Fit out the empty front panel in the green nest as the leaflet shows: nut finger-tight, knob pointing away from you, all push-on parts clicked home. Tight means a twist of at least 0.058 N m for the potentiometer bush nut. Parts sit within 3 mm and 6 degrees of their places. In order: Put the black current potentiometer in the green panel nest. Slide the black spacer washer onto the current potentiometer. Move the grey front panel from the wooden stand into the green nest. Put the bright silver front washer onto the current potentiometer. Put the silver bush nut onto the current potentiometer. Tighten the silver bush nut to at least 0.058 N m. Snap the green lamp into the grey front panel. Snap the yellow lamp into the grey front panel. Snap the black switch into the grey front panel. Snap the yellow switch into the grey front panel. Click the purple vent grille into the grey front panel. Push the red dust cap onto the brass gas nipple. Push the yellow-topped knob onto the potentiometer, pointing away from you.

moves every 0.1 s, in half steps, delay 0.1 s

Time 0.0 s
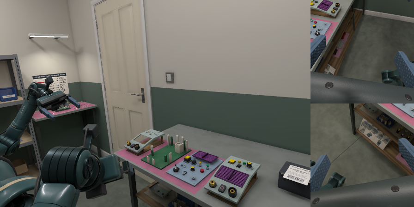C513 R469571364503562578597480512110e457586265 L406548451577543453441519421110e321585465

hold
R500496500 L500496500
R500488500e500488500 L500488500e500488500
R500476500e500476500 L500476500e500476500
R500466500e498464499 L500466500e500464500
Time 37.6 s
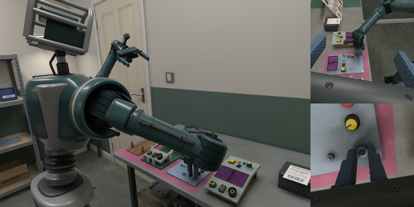C513 R538633448500600501570501429018e536563374 L482502503557543431419519445110e407538544

hold
R500500500500500500493
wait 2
R500464500
R500426503
R499406510
R495416525
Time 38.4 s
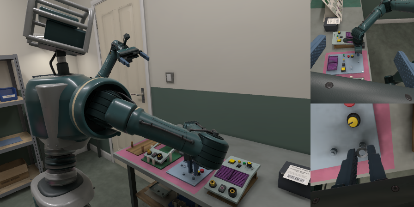C513 R538626448500600502570501429018e537560373 L483502503557543431419518445110e407538544

R493440554
R489468583
R486486602
R485492609
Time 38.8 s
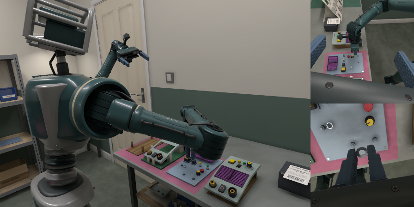C513 R537613459500600501570501429018e539558383 L482502503557544431419519445110e407538544

R484494613500500500500
R484494613
R484494613
R486494612
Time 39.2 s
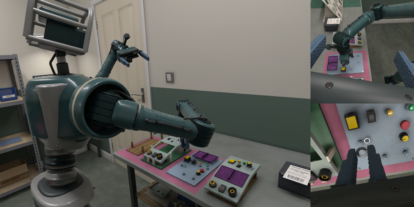C513 R534611482499600500570501429018e536560407 L482502503557544431419519445110e407538544

R486494612
R486496612
R487506597
R492516577
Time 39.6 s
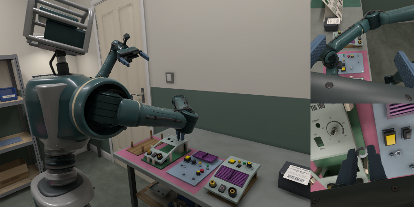C513 R531610506499600500570501429018e526556430 L482502503557544431419519445110e407538544

R498520543501500498500
R500518516
hold
hold
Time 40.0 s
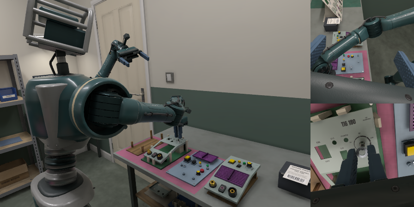C513 R529613516499600500570501429018e517554442 L482502503557543431419519445110e407538544

hold
R500502500
hold
hold
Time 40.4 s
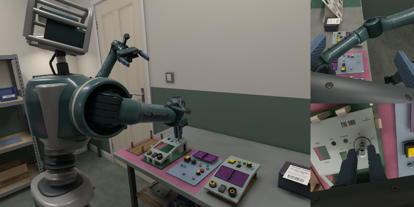C513 R529614516499600501570501429018e517554441 L482502503557543431419519445110e407538544

R502502501
R502504501497500500500
R502508501
R500510503
R500512500
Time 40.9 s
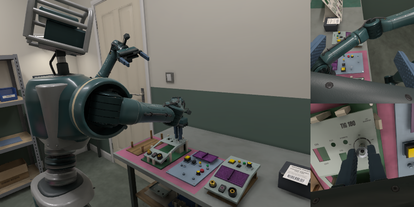C513 R529615516499600499570500429018e516554443 L482502503557543431419518445110e407538544

R500510500
R500510500
R500510500
R500512500
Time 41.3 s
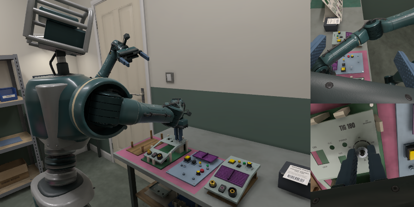C513 R530617516499600499570500429018e515555443 L482502503557543431419519445110e407538544

R500512500
R500512500
R500510500
R500508500
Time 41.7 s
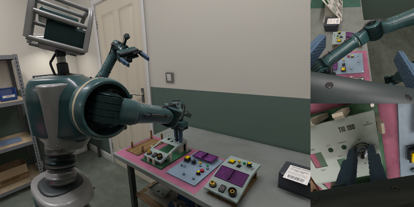C513 R530620516499600500570500429018e514556443 L482502503557543431419519445110e407538544

hold
R500500500
hold
hold
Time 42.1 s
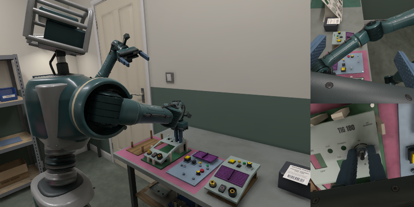C513 R530620516499600499570500429018e514556443 L482502503557543431419519445110e406538544

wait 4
R500500500499498502510
R500500500499498502507
hold
hold
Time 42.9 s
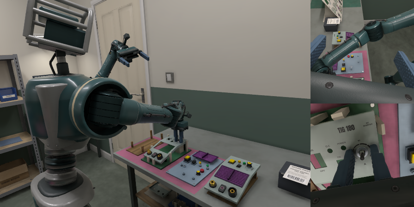C513 R529620516498600499571500430025e514556444 L482502503557543431419519445110e407538544

R498496499500502500509
R500472494501512498500
R502450486501526498500
R504458461502540501500
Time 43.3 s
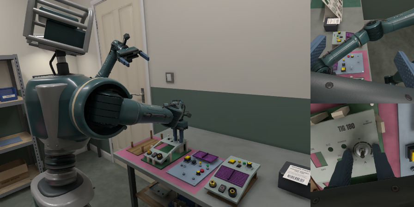C513 R529618516499600499569500427034e515556443 L482502503557543431419518445110e407538544

R505482433502548501500
R506498416500552500500
R505500415500552500500
R505502415499552502500
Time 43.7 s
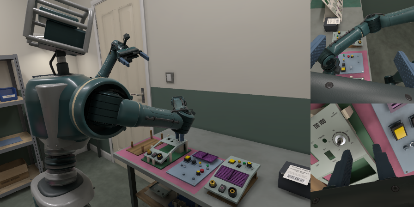C513 R530612504499600501542501409034e526559429 L483502503557543430419518445110e407538544

R506502413499552502500
R506502413499554502500
R505504417499554502500
R503512432502552501500
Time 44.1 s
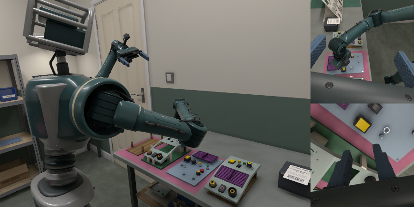C513 R531612486499600501505501400034e532565411 L482502503557543430419518445110e407538544

R503524447500552500500
R502536467499552502500
R502542486499552502500e493518483
R501548496500550500500
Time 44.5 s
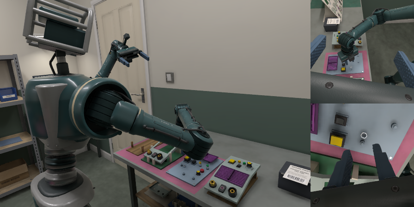C513 R532616475500600501467501405034e533569399 L482502503557543430419519445110e407538544

R500548500500544500500
R499536502500528500500
R500522500
hold
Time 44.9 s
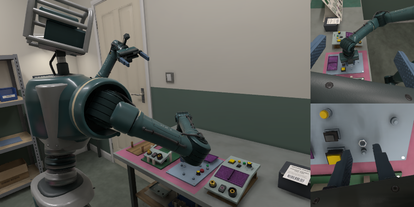C513 R532626474500600501440500420034e531573399 L482502503557543431419518445110e407538544

hold
hold
R499520502500508500492
R497540503497514500500
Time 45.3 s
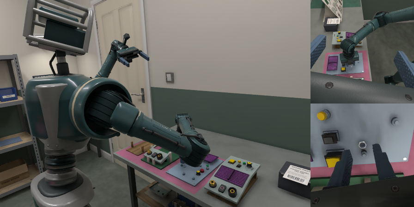C513 R532627474500600501440500420034e530574398 L482502503557543431419519445110e407538544

R496544502497512500500
R499532502
R500518500
hold
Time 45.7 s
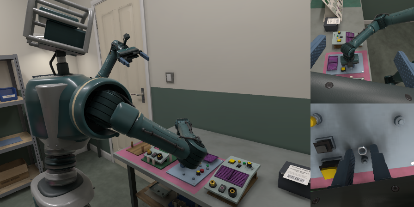C513 R532634475500600499434499425026e528576400 L482502503557543431419518445110e407538544

hold
R500500500500500500474
hold
hold
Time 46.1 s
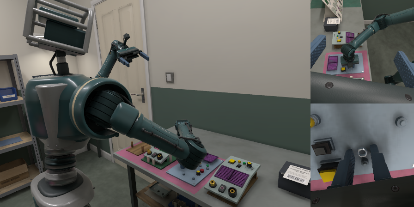C513 R532635474500600500434500425025e528577400 L482502503557543431419519445110e407538544

hold
hold
hold
R500470500500492500500
R500442500500482500500
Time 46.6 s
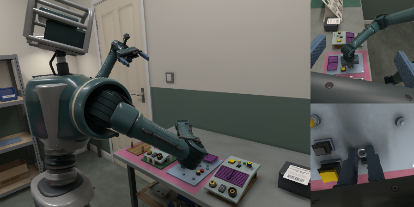C513 R532635474500600499434499425015e528577400 L482502503557543431419519445110e407538544

R500426500500466500500
R499430502500454500500
R501436508500448500500
R499446520499448502500
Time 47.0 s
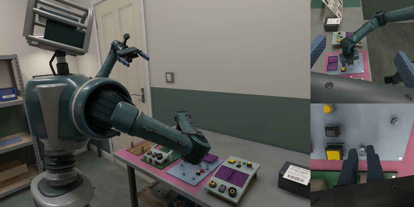C513 R532622475500600500453500412015e532571399 L482502503557543431419519445110e407538544

R496460536499448502500
R497472550500448500500
R496482563500448500500
R495488570500448500500
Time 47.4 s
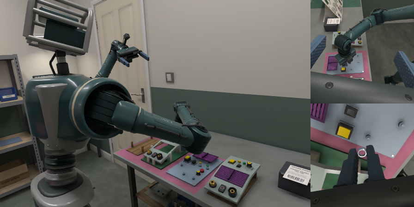C513 R531613481499600500489500401015e533566407 L482502503557543431419519445110e407538544

R496492573501448498500
R496492573501448498500
R496492573500448500500
R496492573500448500500
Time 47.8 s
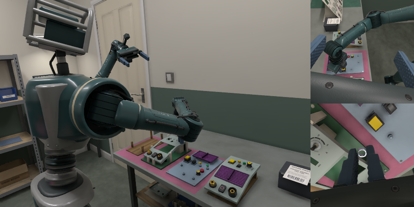C513 R530611496499600500527500404015e529561421 L482502503557544431419519445110e407538544

R495494570500448500500
R496496563501448498500
R498506551503448500500
R499516538502454501500
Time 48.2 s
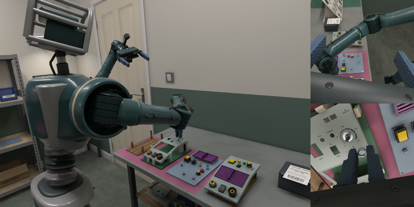C513 R529610511499600499561500420015e522555436 L482502503557544431419519445110e407538544

R500520521500472500500
R499516507
R500510500
hold
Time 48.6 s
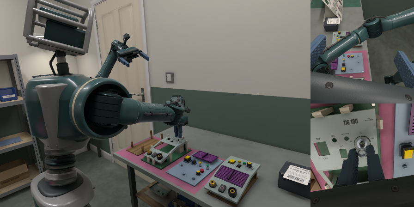C513 R529613516499600499576500436015e517554442 L482502503557543431419519445110e407538544

R500500500500500500500
hold
R500500500
R500504500
R499508502
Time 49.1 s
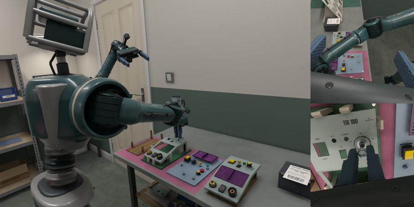C513 R529613516499600500576501436015e517554442 L482502503557543431419519445110e407538544

R499512502
R502512501
R502512501
R500510500
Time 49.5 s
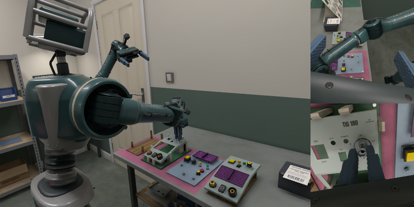C513 R529616516499600499576501435015e516555443 L482502503557543431419518445110e407538544

R498510499
R500510500
R500512500
R500512500
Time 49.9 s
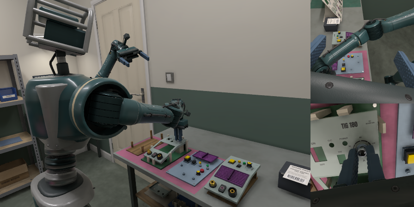C513 R529618516499600499576500435015e515555443 L482502503557543431419519445110e407538544

hold
R500500500
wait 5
R499500502
R499502502
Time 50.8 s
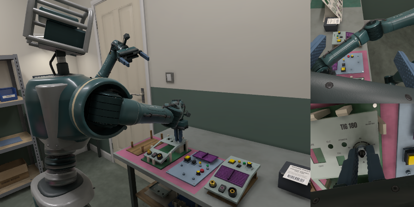C513 R529619516499600499576500435015e515556443 L482502503557543431419519445110e407538544

R499502502500506500500
R499502502500544500500
R499502502500586500500
R499502502500606500500
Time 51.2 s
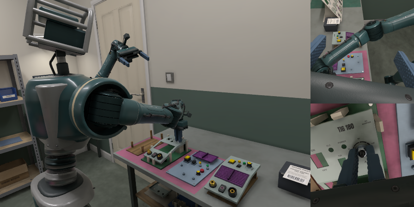C513 R529619516499600499561500421015e514556443 L482502503557543431419519445110e407538544

R500502500500610500500
R500502500500612500500
R500502500500612500500
R500502500500612500500
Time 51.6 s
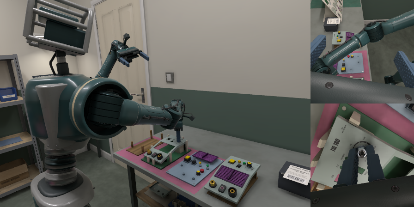C513 R529619516499600499486499401015e513558443 L482502503557543431419519445110e407538544

R500502500500612500500e500502500
R500502500500612500500
R500500500500610500500
R500500500500610500500
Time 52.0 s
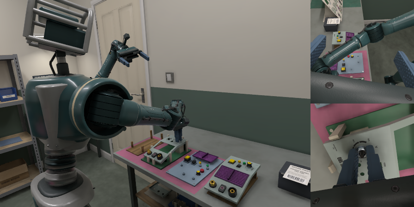C513 R529619516499600500419499442015e513558443 L482502503557543431419519445110e407538544

R500500500500612500500
R500500500500612500500
R500500500500610500500
R500500500500610500500
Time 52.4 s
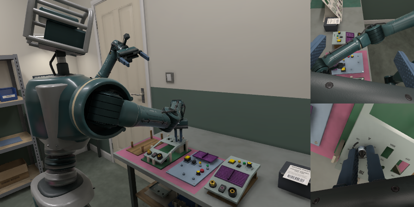C513 R529619516499600499402499518015e512560443 L482502503557543431419518445110e407538544

R500500500500612500500e497502500
R499500502500612500500
R499500502500612500500
R499500502500610500500
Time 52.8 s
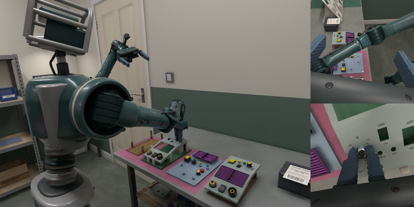C513 R529619516499600499445500583015e511561444 L483502503557543431419519445110e407538544

R499500502500610500500
R499500502500612500500
R499500502503612500500
R499498502503610500500e500508497
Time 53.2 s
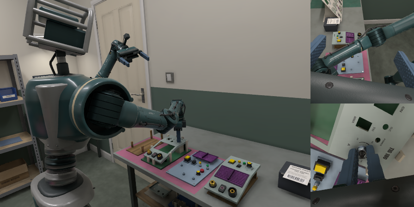C513 R529619516499600498522502598015e509562445 L482502503557543431419519445110e407538544

R499498502500610500500
R500498503500612500500
R500498503501606498510
R500498503501572498507
